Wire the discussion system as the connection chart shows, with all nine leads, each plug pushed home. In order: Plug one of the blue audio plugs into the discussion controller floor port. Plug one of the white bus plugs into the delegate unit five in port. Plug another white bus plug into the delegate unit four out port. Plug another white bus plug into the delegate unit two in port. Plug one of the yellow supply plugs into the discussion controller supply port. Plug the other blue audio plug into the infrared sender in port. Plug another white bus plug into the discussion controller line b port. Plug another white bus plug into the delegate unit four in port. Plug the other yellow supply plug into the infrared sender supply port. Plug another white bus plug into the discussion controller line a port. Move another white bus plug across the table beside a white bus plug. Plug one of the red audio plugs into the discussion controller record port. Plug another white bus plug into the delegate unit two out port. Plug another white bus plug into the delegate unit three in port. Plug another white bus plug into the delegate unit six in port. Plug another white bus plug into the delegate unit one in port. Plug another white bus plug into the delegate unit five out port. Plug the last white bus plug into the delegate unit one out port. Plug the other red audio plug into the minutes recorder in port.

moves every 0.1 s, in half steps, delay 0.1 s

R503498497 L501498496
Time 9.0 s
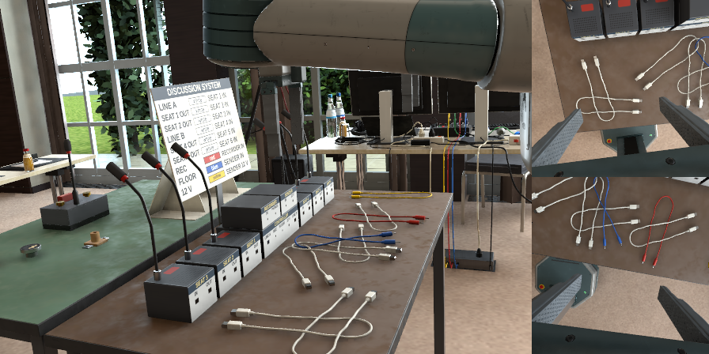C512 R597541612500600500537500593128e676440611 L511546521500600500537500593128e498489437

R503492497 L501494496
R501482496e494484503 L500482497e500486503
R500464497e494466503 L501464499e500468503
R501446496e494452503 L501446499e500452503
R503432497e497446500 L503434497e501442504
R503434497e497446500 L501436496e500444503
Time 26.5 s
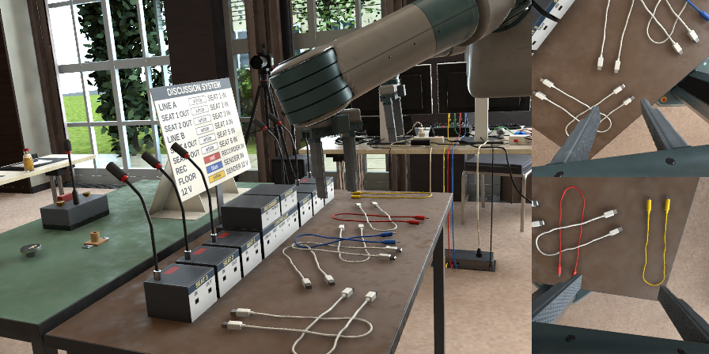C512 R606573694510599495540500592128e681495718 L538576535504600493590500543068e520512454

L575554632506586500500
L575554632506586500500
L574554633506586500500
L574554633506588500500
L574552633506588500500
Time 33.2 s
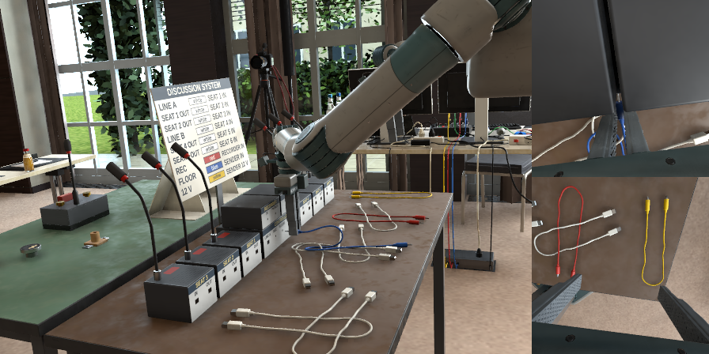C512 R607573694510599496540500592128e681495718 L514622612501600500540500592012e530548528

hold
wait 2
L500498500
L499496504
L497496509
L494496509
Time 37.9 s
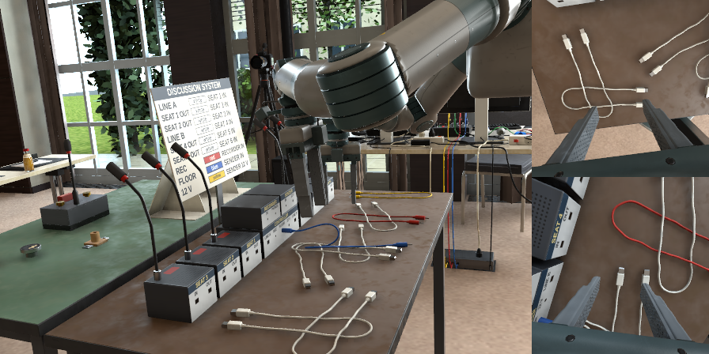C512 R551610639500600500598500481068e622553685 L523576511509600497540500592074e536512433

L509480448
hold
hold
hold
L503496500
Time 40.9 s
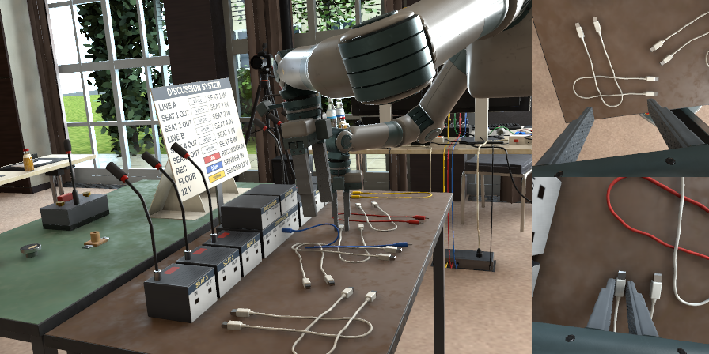C512 R550630636500600500598500481014e624560678 L524573502510599496540500592090e542503424

hold
R501494501
R501474501e493490510
R503450503499498501500e489482517
R503428514500488500500e488470530
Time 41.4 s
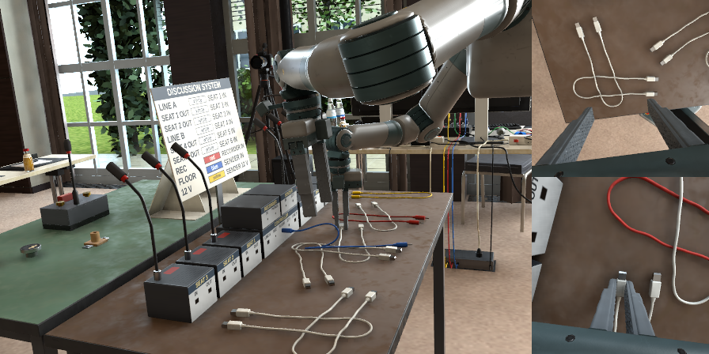C512 R550627636500600500598500481014e624560678 L524573502510599496540500592090e542503424

R505422530500474500500e489460540
R505440561500446500500e496444558
R505464586500420500500
R506484609500402500500
R506494617499394499500
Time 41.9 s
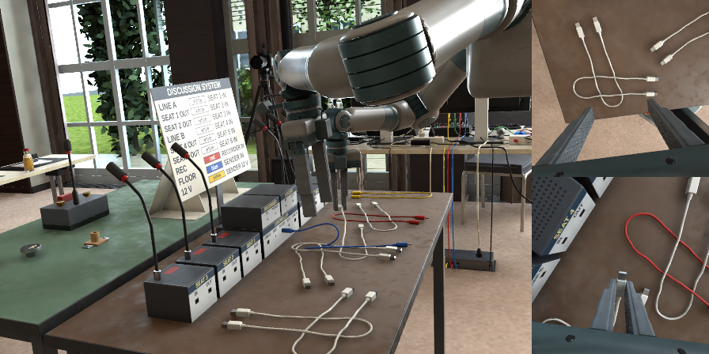C512 R551616646499600500599500514014e624551688 L524573502510599496540500592090e542503424

R506498620500390500500
R506498620500390500500
R503500612500398500500
R497506600500410500500
R485520578501436501500
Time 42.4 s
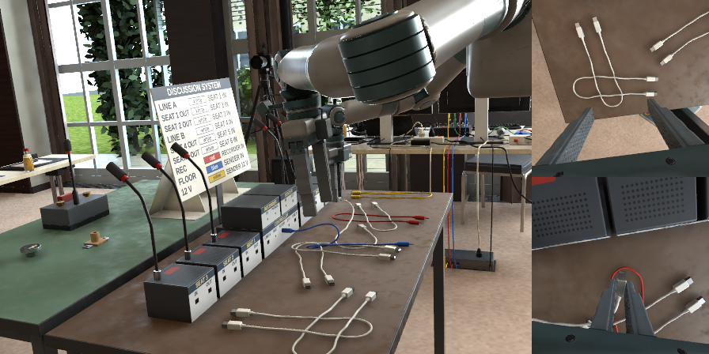C512 R551616670500600499561500579014e629537701 L524573502510599496540500592090e543503424

R472532557501460501500
R466532534
R465522522
R476510513
hold
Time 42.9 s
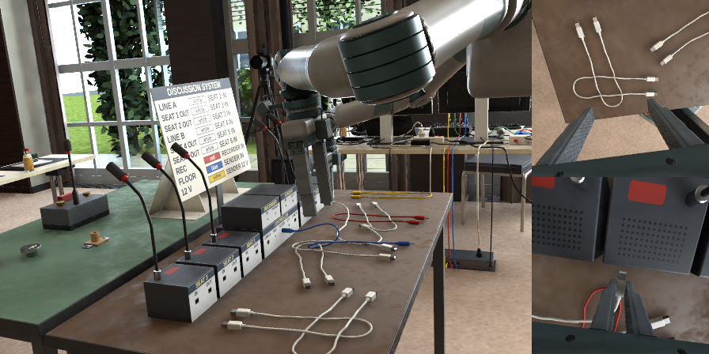C512 R545621681500600499541500591014e626535702 L524573502510599496540500592090e543503424

L503498500
hold
hold
hold
R499500501
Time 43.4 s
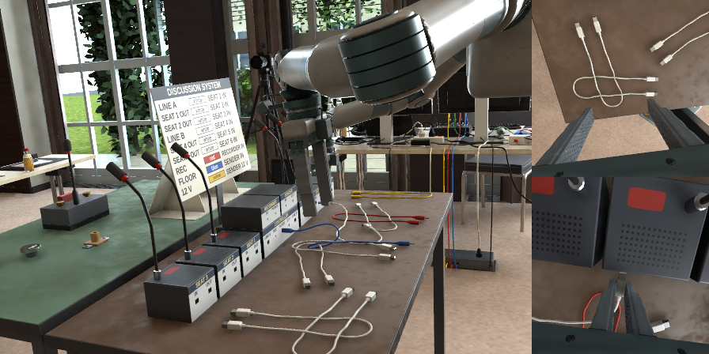C512 R544622681500600500541500591014e625535701 L524573502510599496540500592090e543503424

R494500503
R492498503
R490498504
R489498506e482494496
R489498506
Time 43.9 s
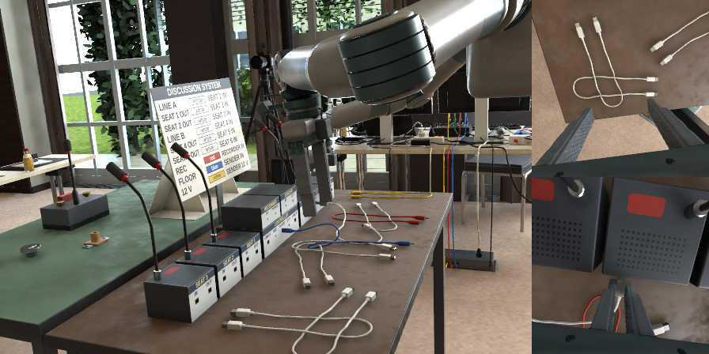C512 R543622682500600500541500591014e624535701 L524573502510599496540500592090e543503424

R486498506
R486498506
R485498507
R483498509
R483498509
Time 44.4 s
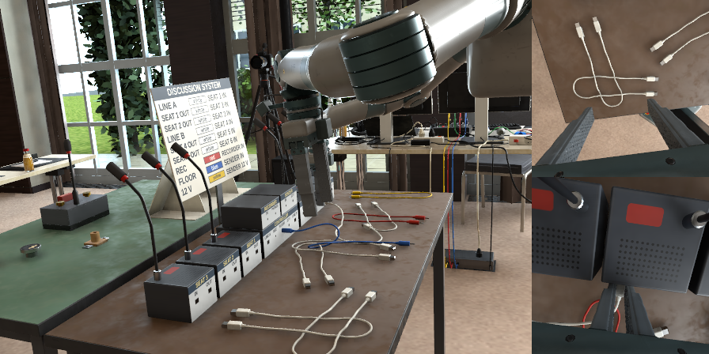C512 R541622682501600499541500591014e621534700 L524573502510599496540500592090e542503424

R482498510
hold
hold
hold
hold
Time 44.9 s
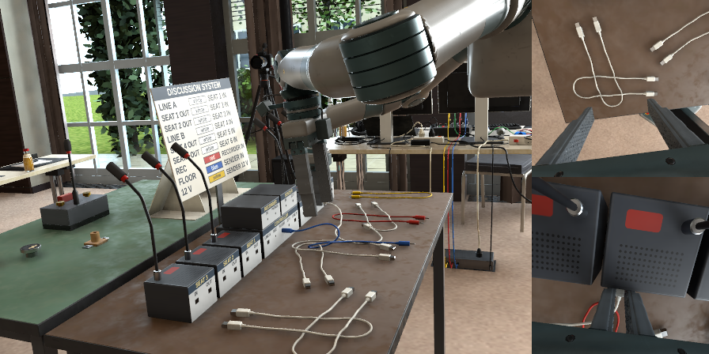C512 R539622683502600499541500591014e619534699 L524573502510599496540500592090e542503424

R497498503
R501498501501500504512
R503498500
hold
hold
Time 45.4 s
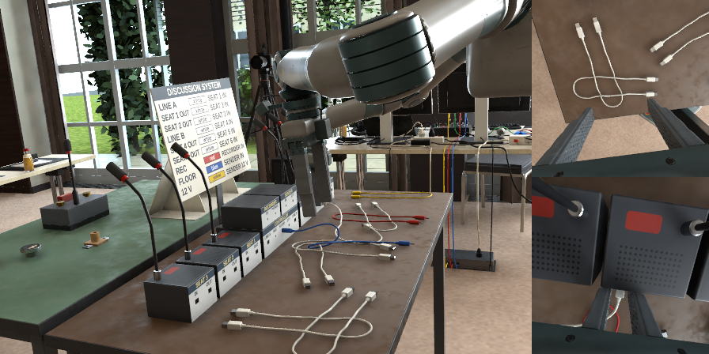C512 R539622683500600500541500591026e620534700 L524573502510599496540500592090e542503424

R506494500
R508474497
R514452491500504500508
R528440466500516500500
R544446434500532500500
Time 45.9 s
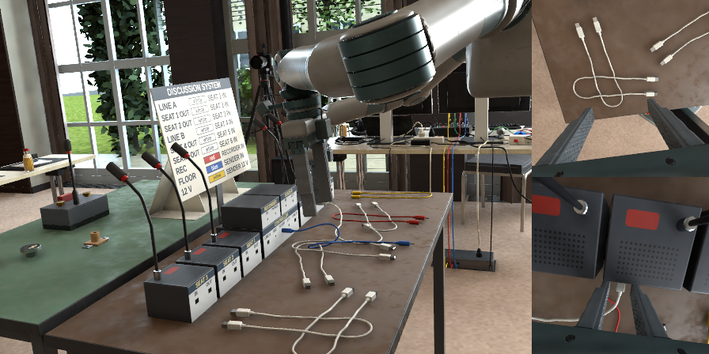C512 R540617682500600500542500591034e622533701 L524573502510599496540500592090e543503424

R558462400499548499500
R565478382499558499500
R568488370499564499500e514540480
R571492368499568499534
R571492370499568499500
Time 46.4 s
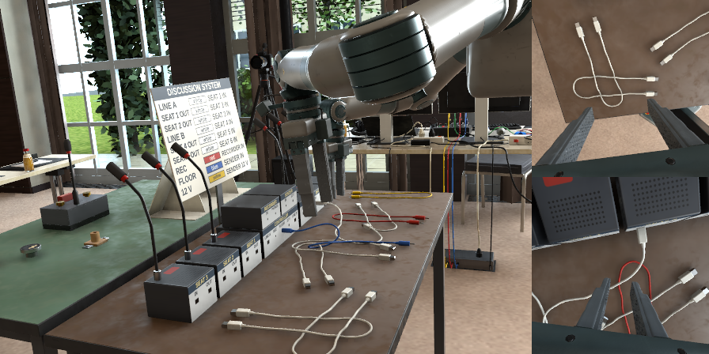C512 R552611660500600500572500569039e627537701 L524573502510599496540500592090e543503424

R566492378499564499500
R555494398500554500500
R542496423500540500500
R526498453500524500500
hold
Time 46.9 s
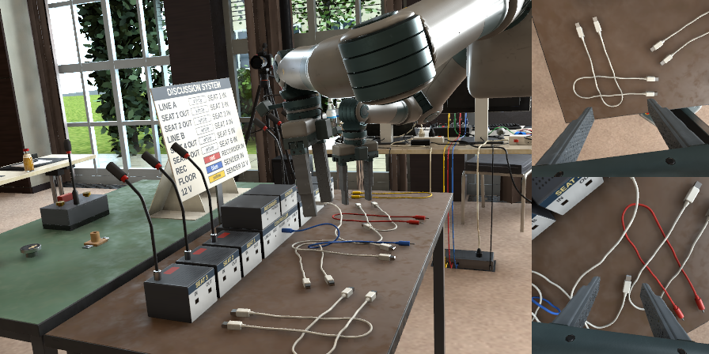C512 R564610638500600500593500536068e629547693 L524573502510599496540500592090e542503424

hold
hold
hold
R520510480497500500460
R535522459497498500460
R552544433499498499460
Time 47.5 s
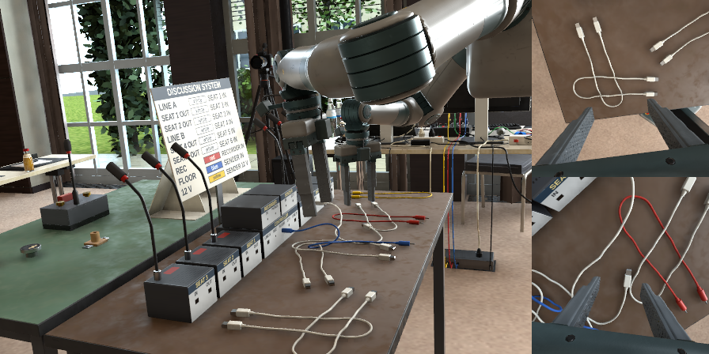C512 R565610636500600500594500533059e629549692 L524573502510599496540500592090e542503424

R557560424500496500481e517542463
R547574440
R529580464
R514570486
R507552496
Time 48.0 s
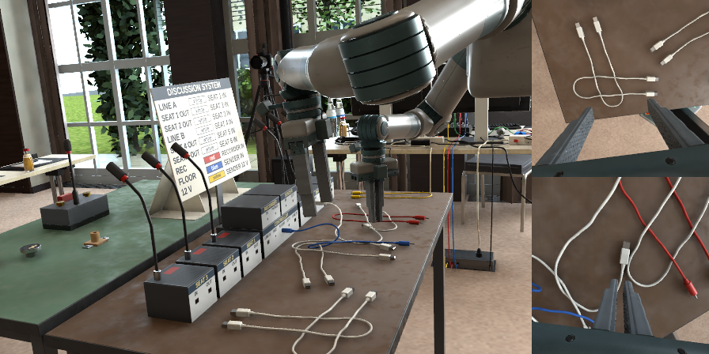C512 R574623624500600500594500535010e633557685 L524573502510599496540500592090e542503424

R503528500
R503512500499500501524
hold
hold
hold
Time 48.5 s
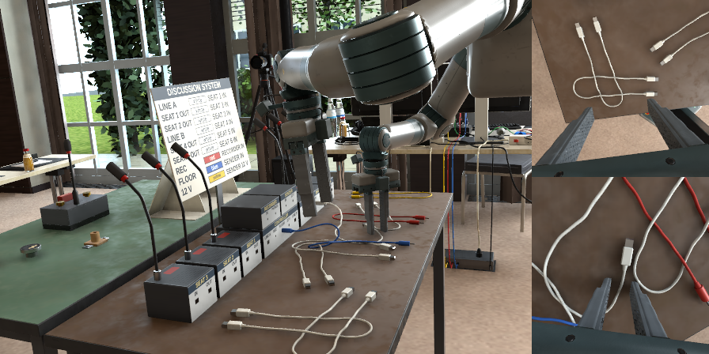C512 R574629623500600499594500535034e635559683 L524573502510599496540500592090e542503424

R504504504
R500504514
R495504526
R491504535
R488504541
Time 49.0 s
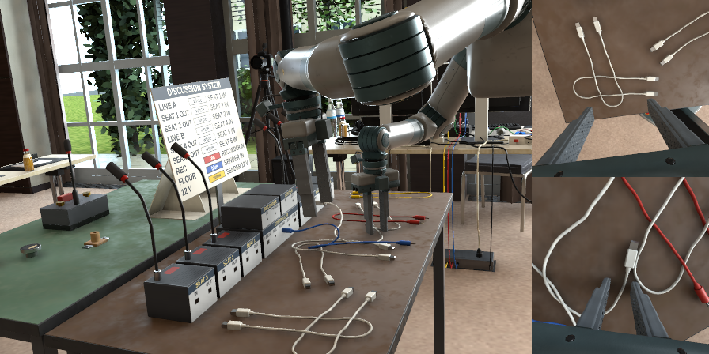C512 R574629624500600499594500535034e635559684 L524573502510599496540500592090e542503424

R488504544
R486504545501500501500
R486504543
R488502538
R492502528
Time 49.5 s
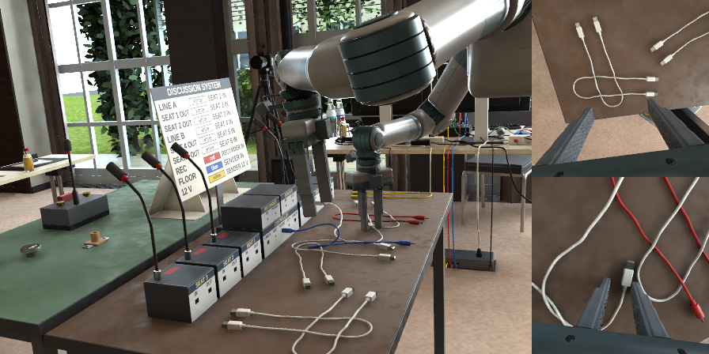C512 R571629631501600499594500535034e635556687 L524573502510599496540500592090e542503424

R496504518500500503466
hold
R501500504
hold
R503496503 L503500503500504500478
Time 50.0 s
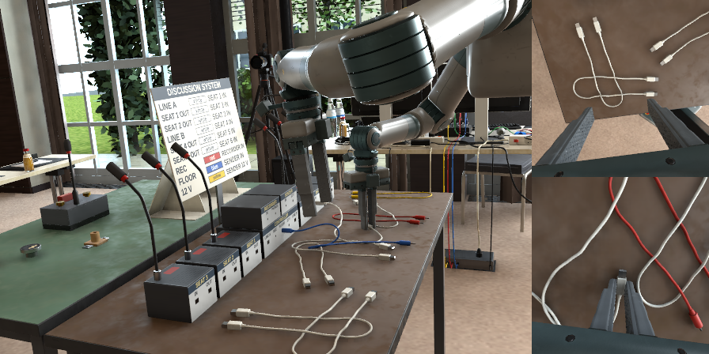C512 R570629635500600499594500535014e636555688 L524573502510599496540500592090e542503424

R503478503e489488509 L509514511501522501500
R501454501500498500500 L517532522503546503500
R493432510500490500500 L526554536503574503500
R482426524500480500500 L533570546503598506500
R461442551500456497500 L537580556506612506500
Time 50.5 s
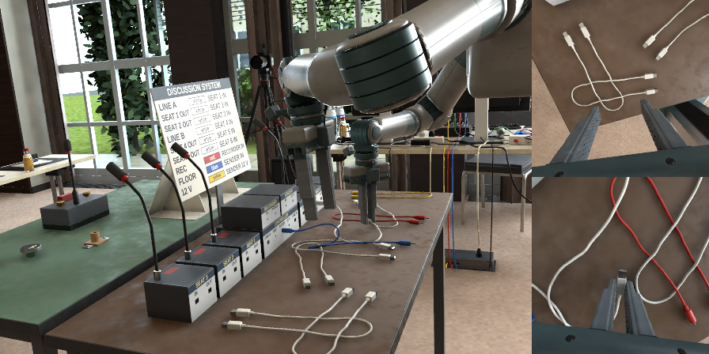C512 R570623635499600499593501536014e635552691 L526578505508600495559499581068e541507426

R439464577500434497500 L539584560507618504500e481562548
R421482596500418500500 L540586562507620504500
R414492603500414500500 L540586562509622503500
R418500596500422503500 L542584560507620501500
R427506583501434501500 L540580556508614500500
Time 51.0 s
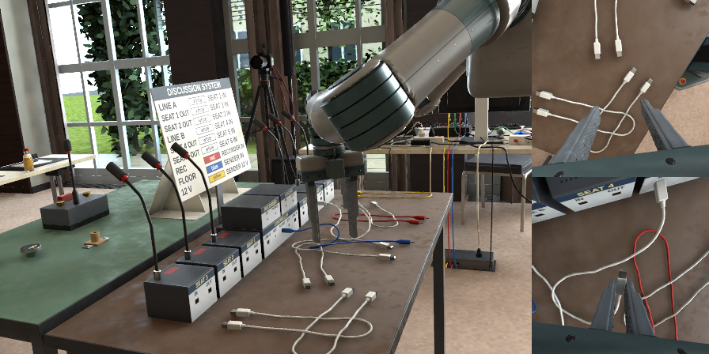C512 R557616650501600499568500573014e627541698 L533596517501600496600499510068e538520436

R438520560501454501500 L535568548506596500500
R447528543501472501500 L529552536506574500500
R456528527 L517530522503544500500
R465520519 L510514510503522500500
R478508512
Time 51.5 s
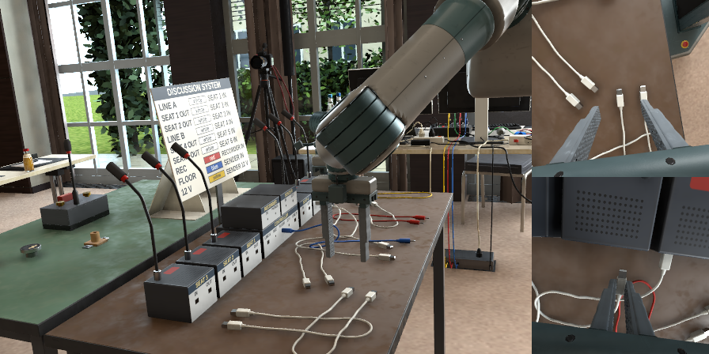C512 R544620663501600499541500591014e619537698 L539609526500600499585500448068e536529443

R489502506
L503498500500500500500
hold
hold
hold
R499498501
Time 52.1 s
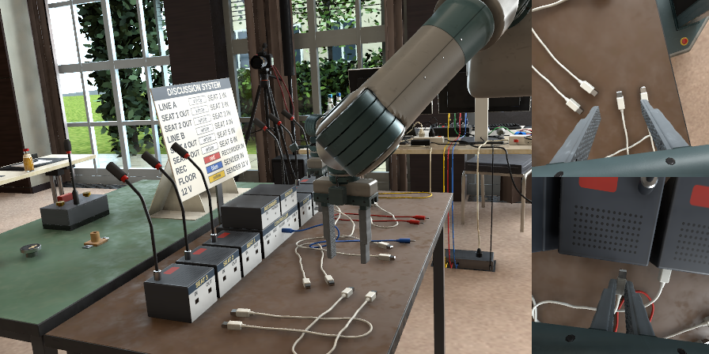C512 R540622665500600500541500591014e617537696 L540610527500600500583500445068e536529443

R494498503
R490498504
R487498504
R487498504
R487498504
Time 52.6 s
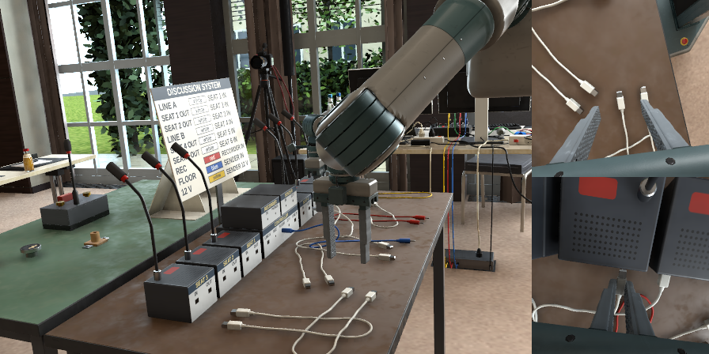C512 R538622665501600500541500591014e616537696 L540610527500600500583500445068e536529443

R489498506
R489498506
R489498506
R487498507
R486498506
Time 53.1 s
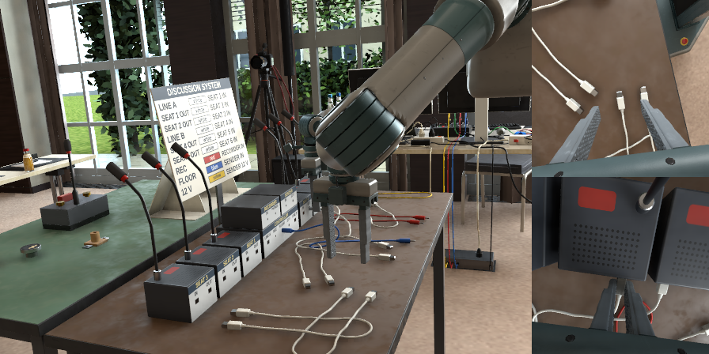C512 R536622666501600500541500591014e614537695 L540610527500600500583500445068e536529443

R485500507
R483500509
R483500509
R482500510e483492497
R479500510
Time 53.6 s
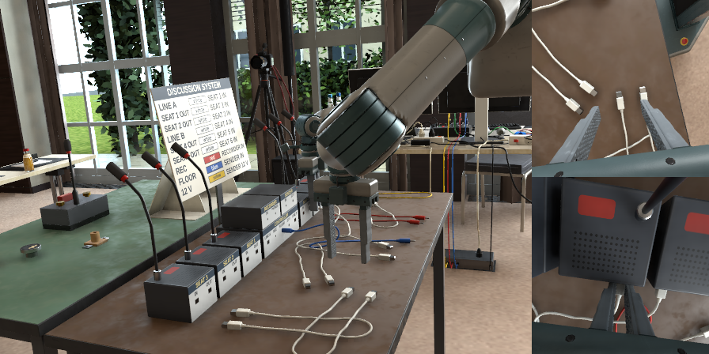C512 R534621667502600499541500591014e612536694 L540610527500600500583500445068e536529443

R483500509
hold
hold
hold
L494518494500500500466
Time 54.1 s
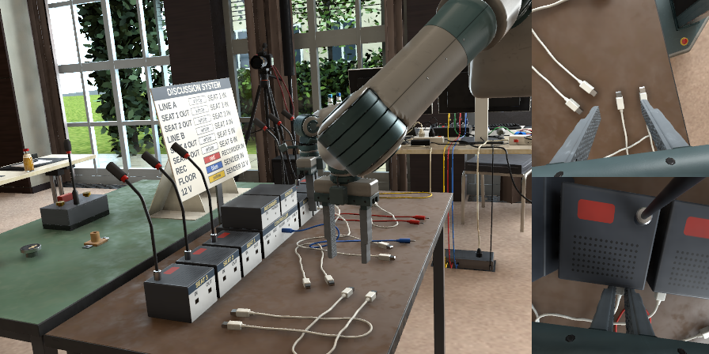C512 R533621668502600499541500591014e610535694 L540610527500600500583500445068e536529444

L491540486
L490564482
L491578483
L494576492500502500500
L499568496
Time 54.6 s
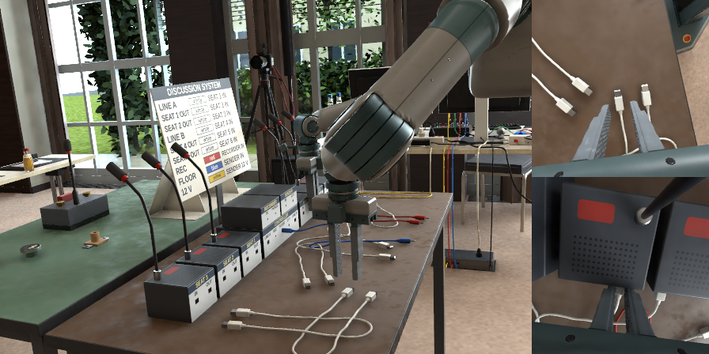C512 R533621668503600499541500591014e610535694 L538620524500600500583500445034e538531442

L499550499
L500536500
R493500504 L500520503
R500500500501500504512 L500510503500500500466
hold
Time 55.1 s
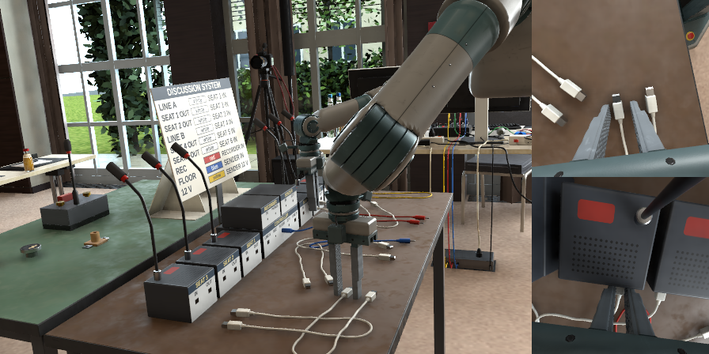C512 R533621668502600499541500591019e610535694 L538629524500600500583500444034e540535444

R508502497
hold
R507492499 L503494497
R510470498 L503472500
R516448504499500501508 L500444500500498500500
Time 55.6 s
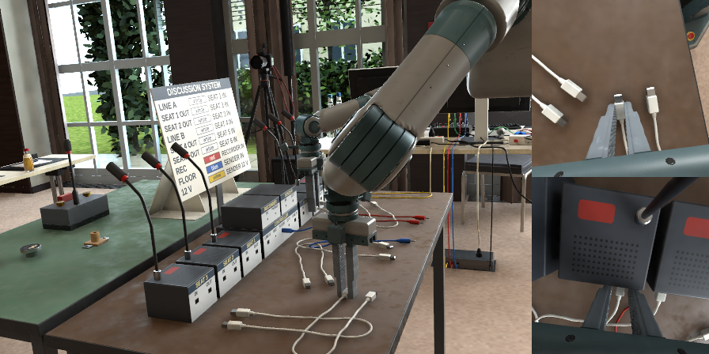C512 R533621668501600500541500591026e611536694 L538629524501600500583499444014e540535444

R534440531499498501500 L490420502500490500500e480464492
R554448562500494500500 L477410503500476500500e477460495
R572466595500490500500 L448426508500446500500
R582480614500490500500 L418450512500416500500
R586490626500488500500 L396476515499396499500
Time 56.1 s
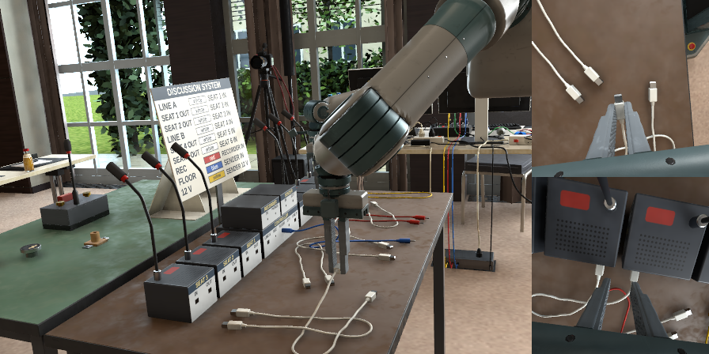C512 R542612678500600500537500593034e620530702 L532614525500600500592500461014e537529442

R586492629500488500500 L386488517500386500500
R586494629500488500500 L383496517499382501500
R588494628500490500534e582456536 L381498516499382501500
R586494626500490500500e575456532 L384500516499382501500
R582494619500490500500 L384504516500384503500
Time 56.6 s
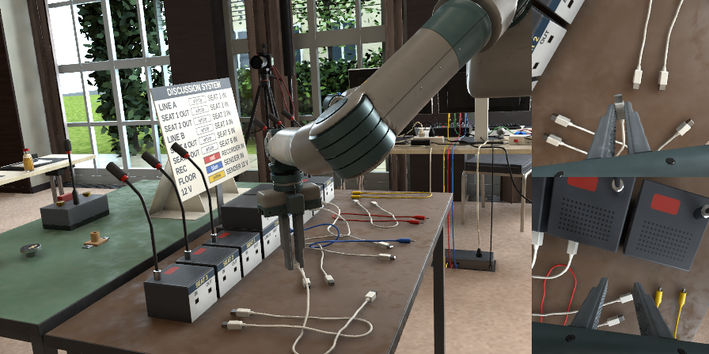C512 R560610705500600499529501596058e640522712 L508613528501600500591499542014e534531448

R569494601501492499500 L390512515500392503500
R553494577501494499500 L397522517500406503500
R532496545 L413534518500434503500
R516498521500498500500 L429542518500462503500
L445538516500482503500
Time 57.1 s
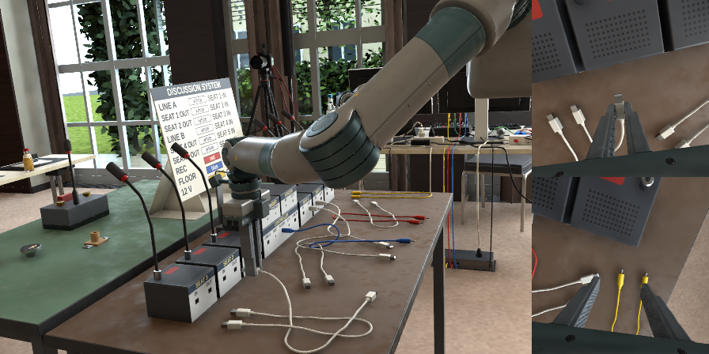C512 R572610723500600499525500597068e652515716 L487617532501600500544499590014e531537459

L458528515
L473516510e486502531
hold
hold
hold
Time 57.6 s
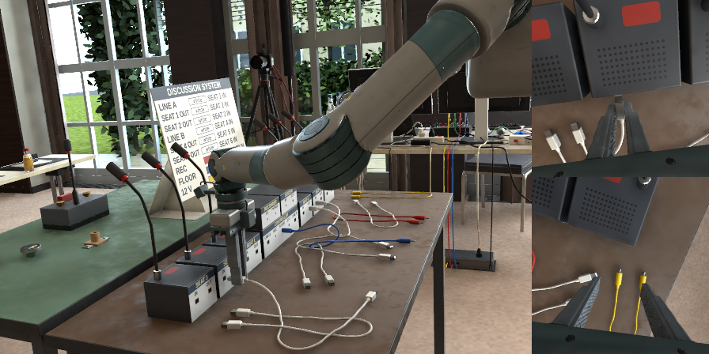C512 R572610723500600499524501597068e653515716 L479622535500600500540500592014e528539466

hold
hold
R500496497
R500496494 L500498497
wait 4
L499498499
L494498500
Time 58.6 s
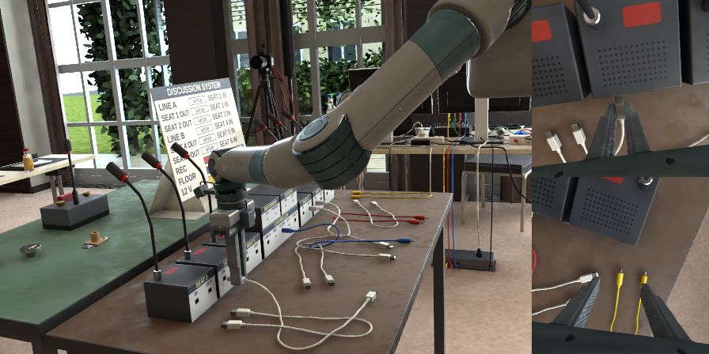C512 R572610723500600499524500597068e652515716 L479622535500600500540500592014e528539466

L492498503
L489498503
L487498504
L487498504
L487498504
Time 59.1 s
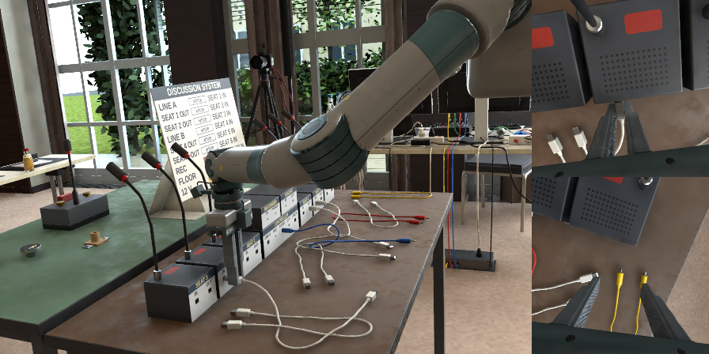C512 R572610723500600499524500597068e652515716 L477622535500600500540500592014e527539468

L487498507
L485498507
L485498507
L483498509
L482498507
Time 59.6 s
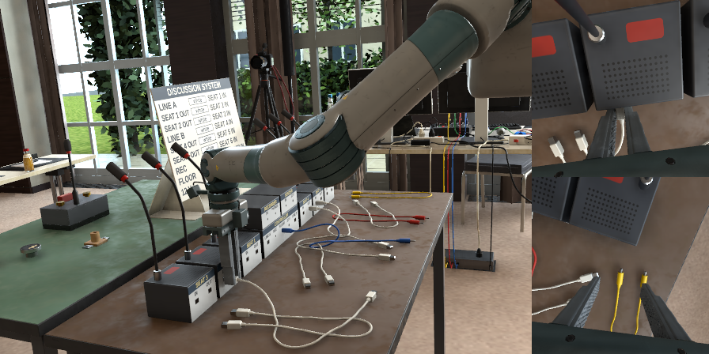C512 R572610723500600499524500597068e652515716 L475622536501600500540500592014e526539470

hold
hold
L490498504
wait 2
R508518497500498500466
R513540496
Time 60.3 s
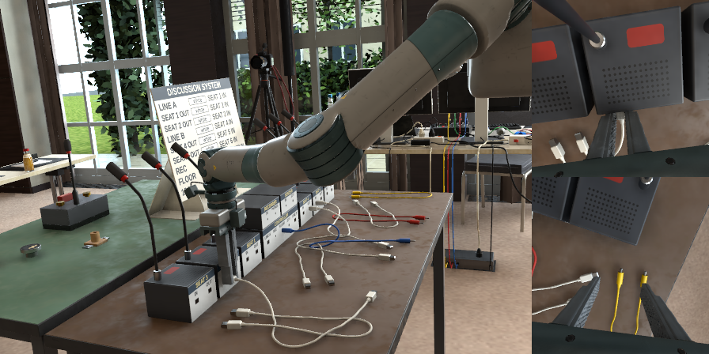C512 R572610723500600499524500597068e652515716 L474622536501600499540500592014e526539472

R517564494501496501500
R516578496
R513578496
R506566497
R501548499
